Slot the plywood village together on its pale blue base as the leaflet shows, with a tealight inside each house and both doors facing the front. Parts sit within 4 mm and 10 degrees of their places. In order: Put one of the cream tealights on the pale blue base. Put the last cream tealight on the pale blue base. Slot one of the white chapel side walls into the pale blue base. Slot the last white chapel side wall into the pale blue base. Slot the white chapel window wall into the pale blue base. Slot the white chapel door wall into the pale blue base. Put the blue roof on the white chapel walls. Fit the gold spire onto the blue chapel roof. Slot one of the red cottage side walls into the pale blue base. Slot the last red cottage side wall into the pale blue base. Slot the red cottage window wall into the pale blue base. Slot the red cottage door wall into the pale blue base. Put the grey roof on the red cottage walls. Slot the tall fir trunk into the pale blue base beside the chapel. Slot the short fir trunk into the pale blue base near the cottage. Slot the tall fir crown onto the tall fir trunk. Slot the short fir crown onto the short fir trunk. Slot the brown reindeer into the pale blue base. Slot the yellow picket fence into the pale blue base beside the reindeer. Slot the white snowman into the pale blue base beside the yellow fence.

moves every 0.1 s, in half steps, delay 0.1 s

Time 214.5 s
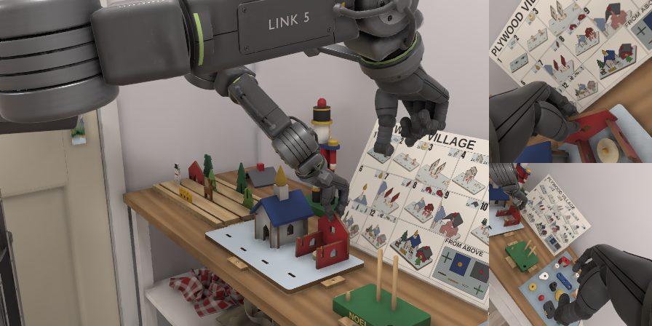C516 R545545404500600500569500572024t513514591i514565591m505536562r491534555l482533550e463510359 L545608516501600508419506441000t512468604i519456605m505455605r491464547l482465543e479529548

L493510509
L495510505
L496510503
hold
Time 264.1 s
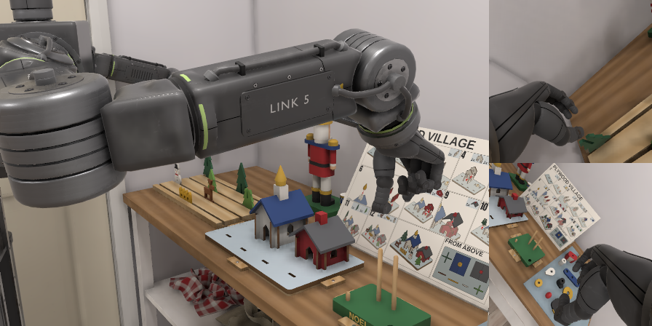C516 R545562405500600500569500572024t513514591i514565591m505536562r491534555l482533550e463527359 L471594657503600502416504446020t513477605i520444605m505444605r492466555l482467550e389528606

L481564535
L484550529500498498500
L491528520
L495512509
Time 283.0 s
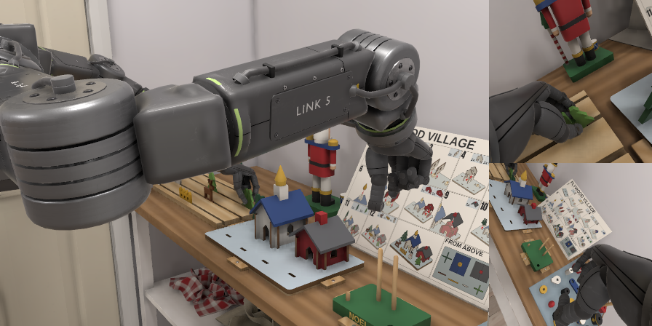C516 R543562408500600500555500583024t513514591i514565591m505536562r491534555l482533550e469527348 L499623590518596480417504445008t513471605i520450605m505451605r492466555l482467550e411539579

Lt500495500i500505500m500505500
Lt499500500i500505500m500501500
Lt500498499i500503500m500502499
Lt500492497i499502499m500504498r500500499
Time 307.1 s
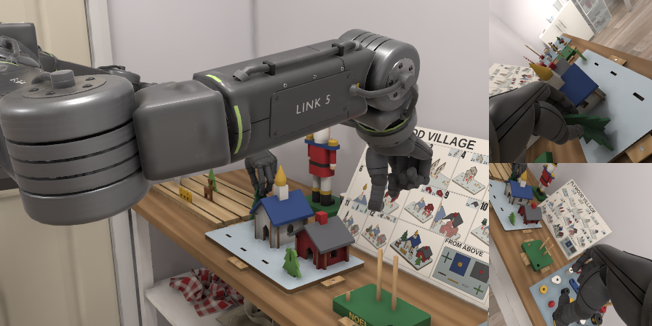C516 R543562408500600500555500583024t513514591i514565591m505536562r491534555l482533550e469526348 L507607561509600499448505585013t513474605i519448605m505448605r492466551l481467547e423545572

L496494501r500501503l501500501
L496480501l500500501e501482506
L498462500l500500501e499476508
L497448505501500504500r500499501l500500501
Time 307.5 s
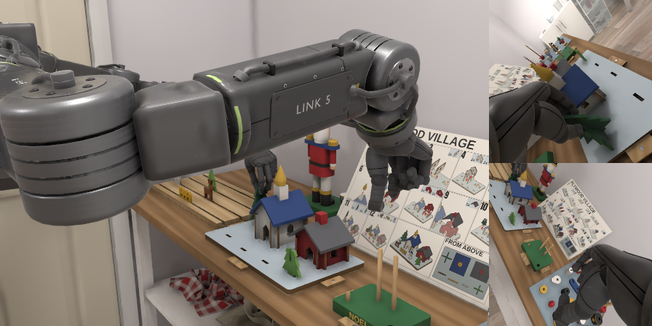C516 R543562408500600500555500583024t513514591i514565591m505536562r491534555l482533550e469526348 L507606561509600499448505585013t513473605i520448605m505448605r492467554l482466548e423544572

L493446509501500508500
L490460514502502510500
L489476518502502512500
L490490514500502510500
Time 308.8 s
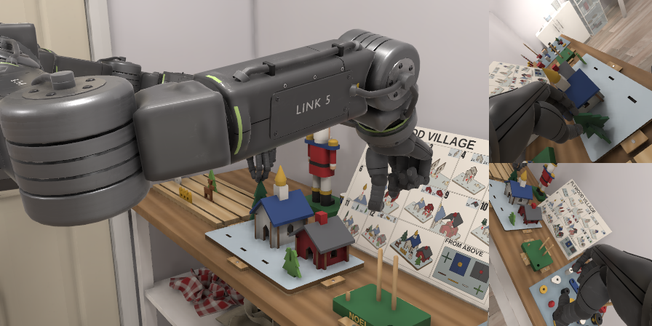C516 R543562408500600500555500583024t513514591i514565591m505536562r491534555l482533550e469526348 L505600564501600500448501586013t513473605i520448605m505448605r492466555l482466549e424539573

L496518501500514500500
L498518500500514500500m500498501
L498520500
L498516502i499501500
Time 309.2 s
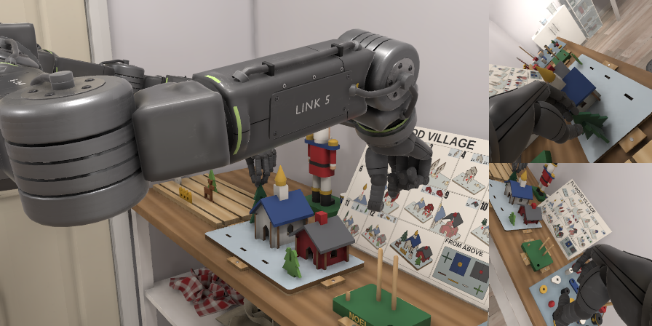C516 R543562408500600500555500583024t513514591i514565591m505536562r491534555l482533550e469526348 L505603564500600499453501588012t513473605i520447605m505449605r492466555l482466549e426541571

Li499502500m501497501
hold
hold
Lm501496501
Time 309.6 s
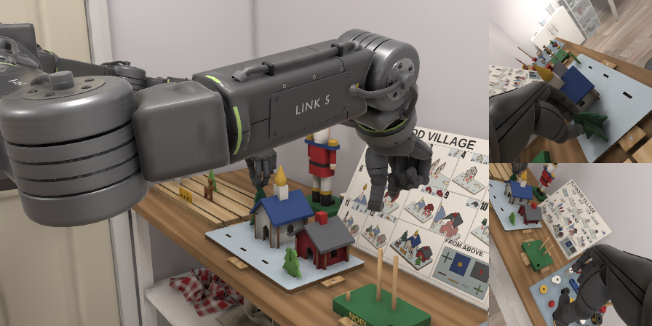C516 R543562408500600500555500583024t513514591i514565591m505536562r491534555l482533550e469526348 L505604564500600499454501589013t513473605i520447606m505449605r492466555l482466549e427542570

Li499503499
L496496501
L496482501
L496470501i498504499m501496502
L498462500i499502499
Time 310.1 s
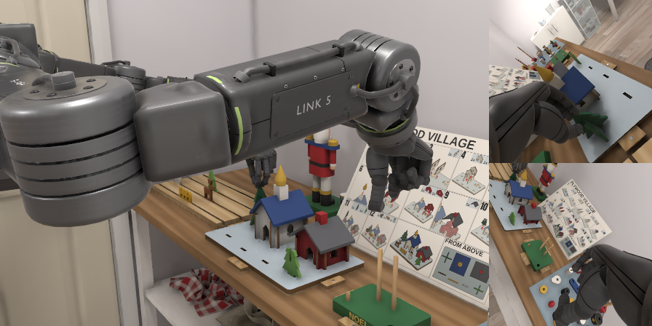C516 R543562408500600500555500583024t513514591i514565591m505536562r491534555l482533550e469526348 L505602565500600500454500589013t513473605i519449605m506446606r492466555l482466549e427541571

L496466499i500499500m500501500
L496478499m499503499
Li501498501
L498496500
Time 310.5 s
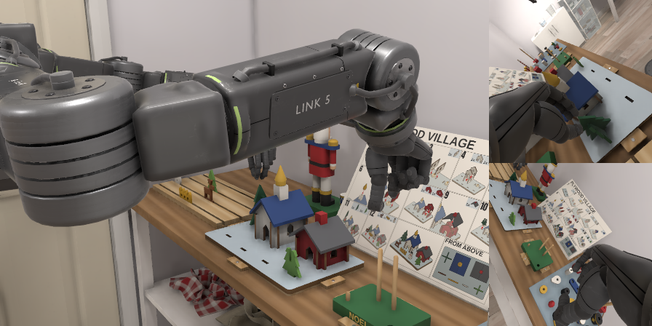C516 R543562408500600500555500583024t513514591i514565591m505536562r491534555l482533550e469526348 L505598564500600500454500589013t513473605i519448605m505447606r492466555l482466549e426539572

hold
hold
L490490514500490500500t500503500i500498500m500498500e491488509
L482484529500480500500t500504500i500497500m500497500
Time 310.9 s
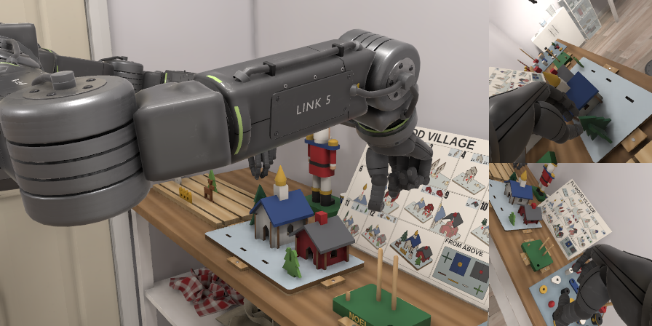C516 R543562408500600500555500583024t513514591i514565591m505536562r491534555l482533550e469526348 L505598565500600500454500589013t513473605i520448606m505448605r492466555l482466549e426539572

L475486548500468498500
L471498559500460498500
L467506564500454498500
L466510566500452498500
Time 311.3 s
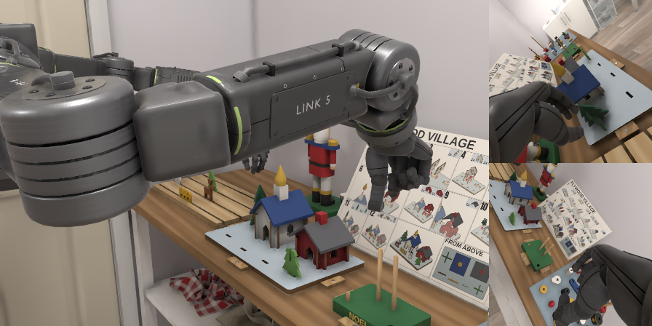C516 R543562408500600500555500583024t513514591i514565591m505536562r491534555l482533550e469526348 L501597574501600500436500576019t513477605i520445606m505445605r492466555l482466549e417537577

L466508566500452498500
L466508566500454498500
L466510566500454498500
L466510566500454498500e456490515
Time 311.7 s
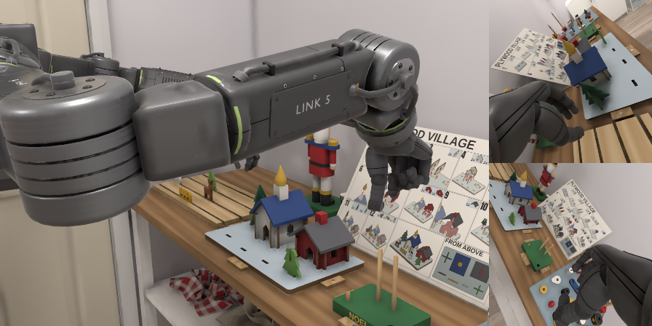C516 R543562408500600500555500583024t513514591i514565591m505536562r491534555l482533550e469526348 L496598583502600500419501559019t513477604i520445606m505445605r492466555l482466549e409537580

L466510566500452498500
L467508566500452498500
L467510566500452500500
L467510566500454500500
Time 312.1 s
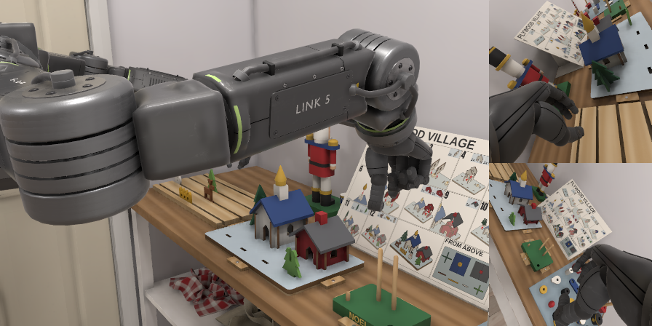C516 R543562408500600500555500583024t513514591i514565591m505536562r491534555l482533550e469526348 L491600594502600500406502535019t513477604i520445606m505445605r492466555l482466549e402535582

L466510566500454498500
L466508566500454498500
L466508566500452498500
L467508566500452498500
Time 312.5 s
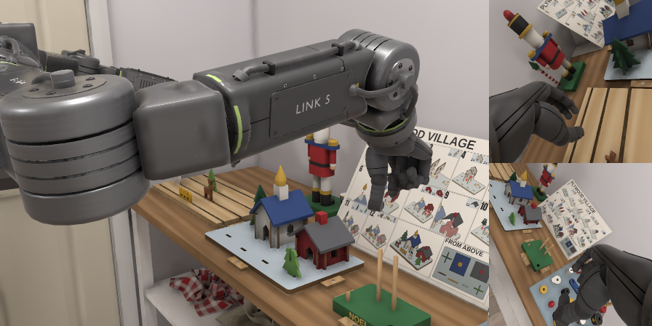C516 R543562408500600500555500583024t513514591i514565591m505536562r491534555l482533550e469526348 L484602607503600500400503505019t513477604i520445606m505445605r492466555l482466549e395534584

L467508566500454498500
L467510566500454500500
L467510566502454500500e496488503
L467510564502452500500
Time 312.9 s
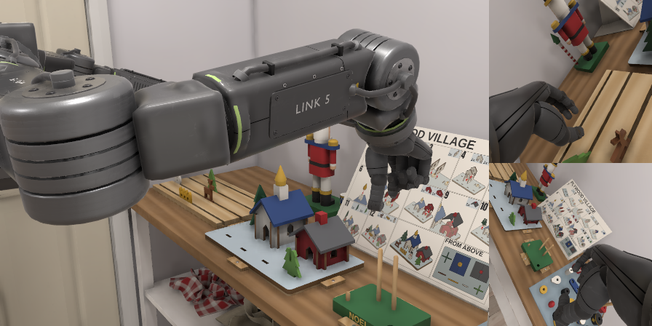C516 R543562408500600500555500583024t513514591i514565591m505536562r491534555l482533550e469526348 L480603617503600500402503481019t513477604i520445606m505445605r492466555l482466549e393534584

L469508559502452498500
L472510553500452498500
L475520550500460498500
L477530546500470500500
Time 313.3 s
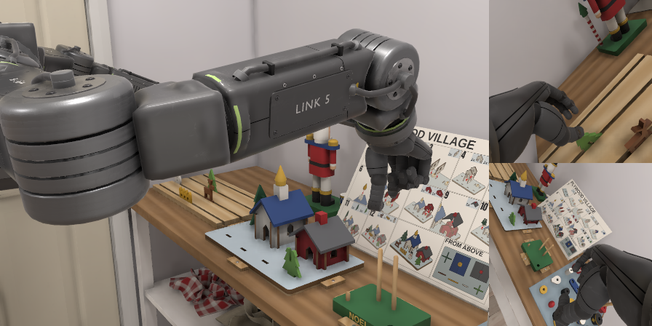C516 R543562408500600500555500583024t513514591i514565591m505536562r491534555l482533550e469526348 L475605626503600501411504455019t513477604i520445606m505445605r492466555l482466549e392532584

L483526533502482500500
hold
L495504505
hold
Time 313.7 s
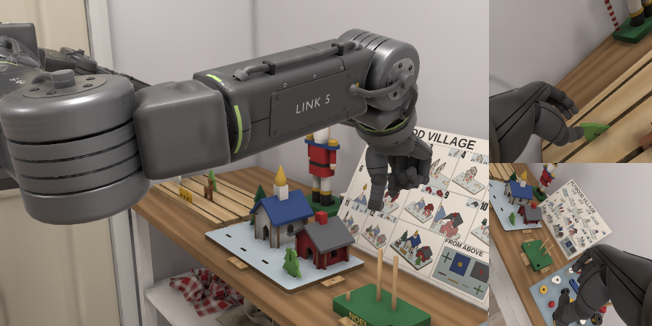C516 R543562408500600500555500583024t513514591i514565591m505536562r491534555l482533550e469526348 L473609632503600502416504446019t513477604i520445606m505445605r492466555l482466549e393534584

L498498498500500500500
hold
hold
hold
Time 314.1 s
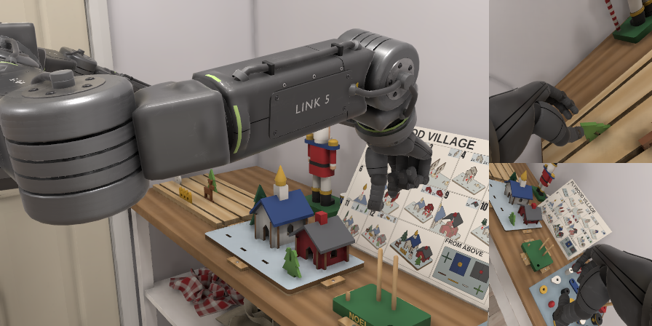C516 R543562408500600500555500583024t513514591i514565591m505536562r491534555l482533550e469526348 L473609632503600502416504446019t513477604i520445606m505445605r492466555l482466549e393534584

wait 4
L497516496
L497534496
L499548496
L499548496
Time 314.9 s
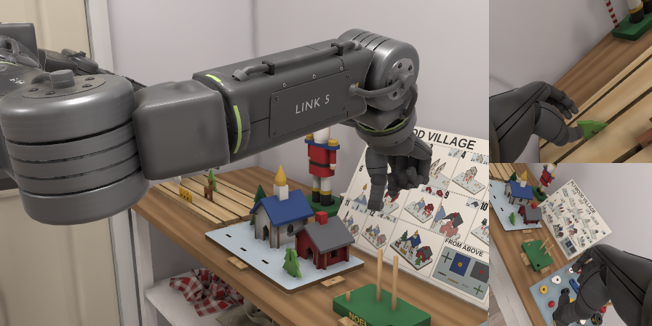C516 R543562408500600500555500583024t513514591i514565591m505536562r491534555l482533550e469526348 L472613631503600502416504446019t513477604i520445606m505445605r492466555l482466549e394535584

L500534498
hold
L498504498
hold
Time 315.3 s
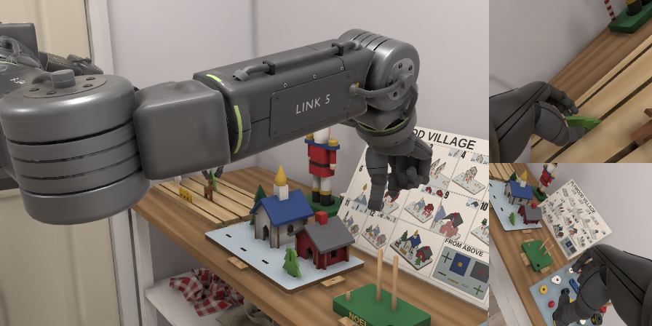C516 R543562408500600500555500583024t513514591i514565591m505536562r491534555l482533550e469526348 L473618631503600502416504446019t513477604i520445606m505445605r492466555l482466549e397539583

hold
Lt500495500i500506500m500505500l501501501
hold
Lt500495500i500506500m500505500
Lt500495500i500507500m500506500
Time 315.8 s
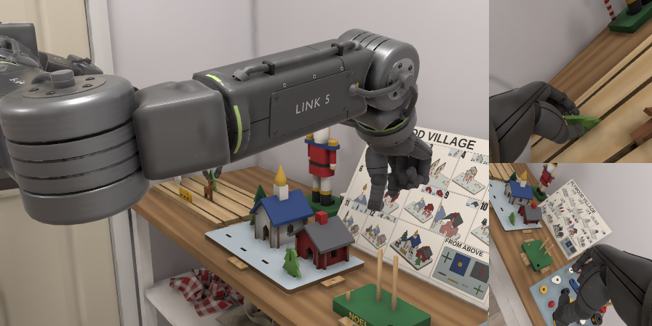C516 R543562408500600500555500583024t513514591i514565591m505536562r491534555l482533550e469526348 L472618631503600502416504446011t513473605i520450606m505449606r492466555l482467550e397539583

Lt500496500i500506500m500506500
Lt500495500i500507500m500506500
Lt500499499i499503499
Lt500493498i499504498m500502498
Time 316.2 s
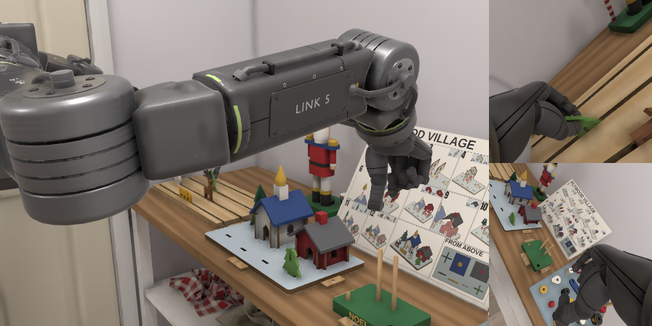C516 R543562408500600500555500583024t513514591i514565591m505536562r491534555l482533550e469526348 L472618631503600502416504446003t513471605i521455606m505454606r492466555l482467550e397539583

Lt501487495i498506497m500504497r500500498l500500498
Lt502483494i498507497m500505496
L498494498r500500497
L498486498i498508497m499506497l501500498
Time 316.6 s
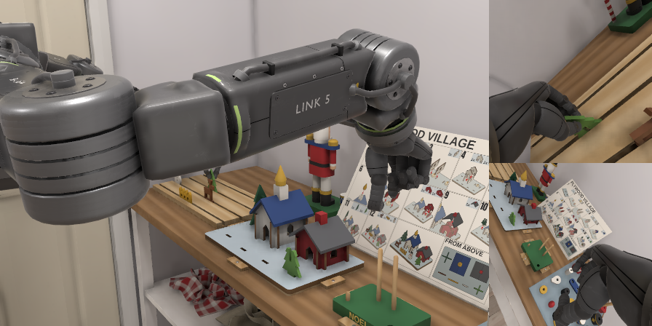C516 R543562408500600500555500583024t513514591i514565591m505536562r491534555l482533550e469526348 L472618631503600502416504446001t513469604i520455606m506455605r492466553l482467548e397539583

L498476498r500500498
L498470498i498509497r500500498l501500498
L500464498
L500460498r500500498l500500498
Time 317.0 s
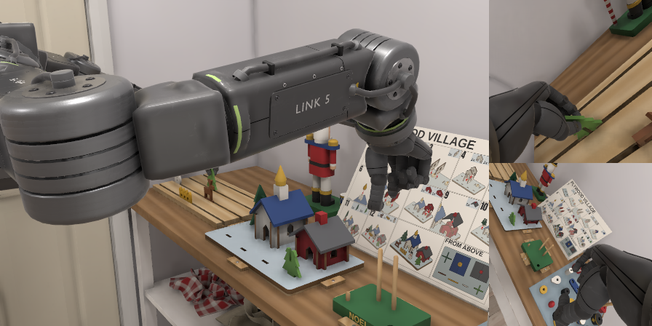C516 R543562408500600500555500583024t513514591i514565591m505536562r491534555l482533550e469526348 L472615631503600502416504446001t513469604i520455606m505455605r492466551l483467546e395537583

L500466498
L498478498r500500498l500500498
L498490498
hold
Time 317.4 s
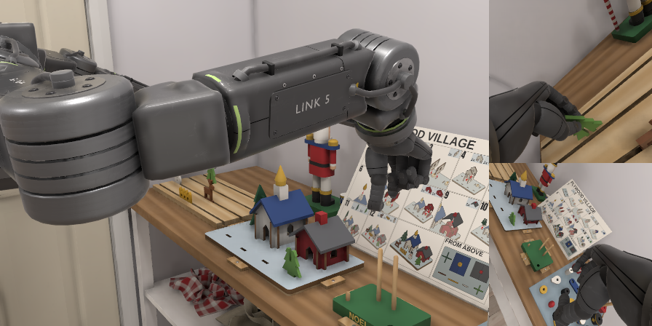C516 R543562408500600500555500583024t513514591i514565591m505536562r491534555l482533550e469526348 L473610631503600502416504446001t513469604i520455606m505455605r492467549l482467544e393535584

hold
Lr500499499l500499499
L499492496
L504470483500504500500
L507444469500510500500e479472505
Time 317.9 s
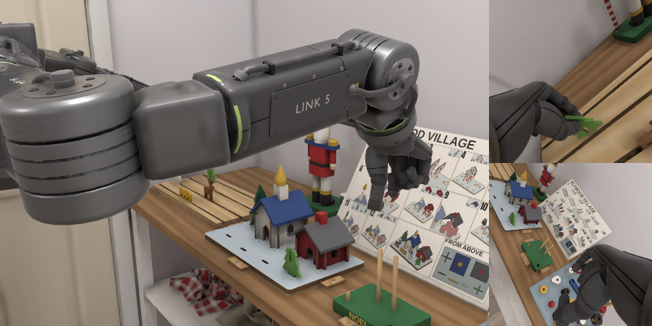C516 R543562408500600500555500583024t513514591i514565591m505536562r491534555l482533550e469526348 L473609631503600502416504446001t513469604i520455606m505455605r492466548l482466543e393534584

L513418453498514500500r499499499l500499500e473460506
L518404443498518500500
L522402430498518500500
L522406422500520498500
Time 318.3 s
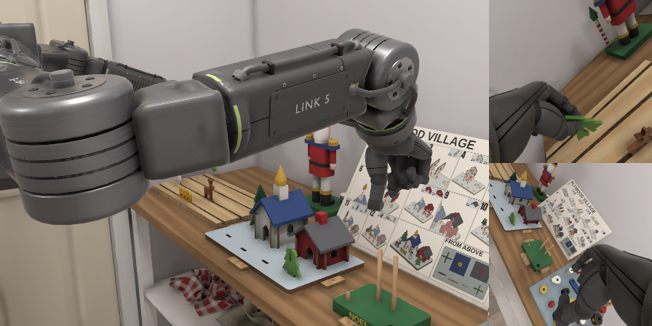C516 R543562408500600500555500583024t513514591i514565591m505536562r491534555l482533550e469526348 L476594622503600501411504454001t513469604i520455606m505455605r491465547l482465543e387527585

L526426415500524498500
L529446409498530500500
L531468400498536500500
L534484390498540500500
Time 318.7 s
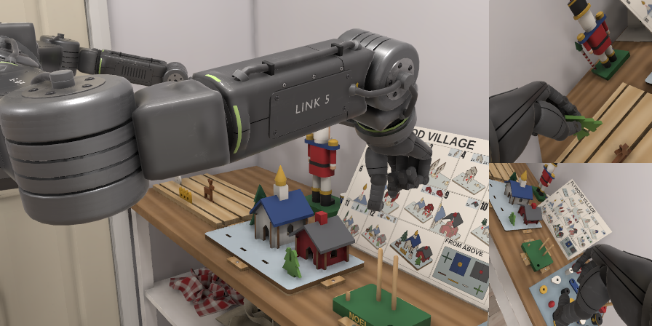C516 R543562408500600500555500583024t513514591i514565591m505536562r491534555l482533550e469526348 L480585610504600501406504466001t513469604i520455606m505455605r491465547l482465543e385525585

L537492383498540500500e524494500
L539496381498540500500
L538498379498538498500
L536500379498538498500
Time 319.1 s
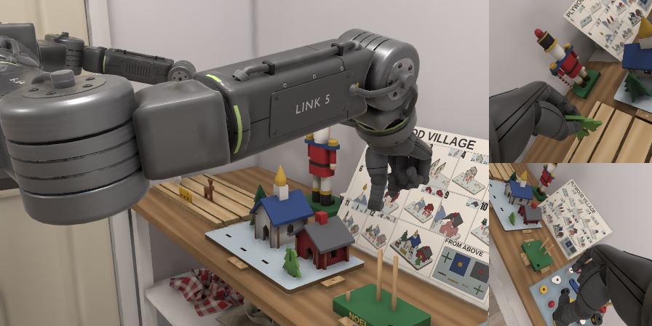C516 R543562408500600500555500583024t513514591i514565591m505536562r491534555l482533550e469526348 L488583588504600499400504491001t513469604i520455606m505455605r491465547l482465543e390524585

L536500379498538500500
L538500379498540500500
L539498381498540500500e561498491
L539498381498540498500e563496488
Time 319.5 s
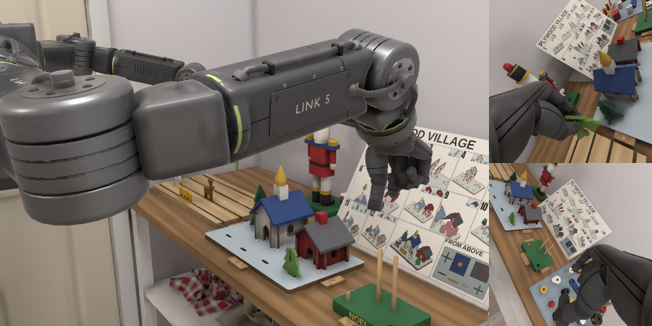C516 R543562408500600500555500583024t513514591i514565591m505536562r491534555l482533550e469526348 L495584568503600498401504513001t513469604i520455606m505455605r491465547l482465543e398525584

L537498381498538498500
L537498381498538500500
L537498381498538500500
L537498381498538500500
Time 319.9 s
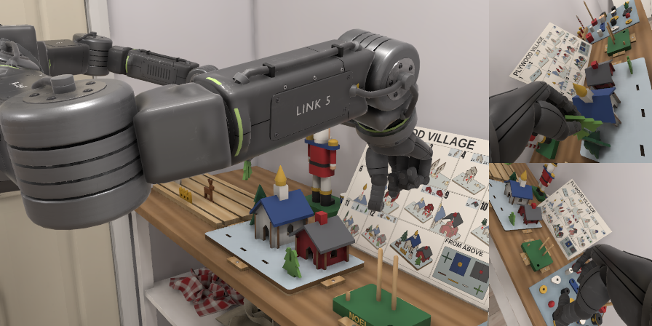C516 R543562408500600500555500583024t513514591i514565591m505536562r491534555l482533550e469527348 L501583548503600496406504535001t513469604i520455606m505455605r491465547l482465543e409525581

L536500379498538498500
L539498381498538498500e579508462
L539498381498538498500e582506455
L537500383498540498500e583510449
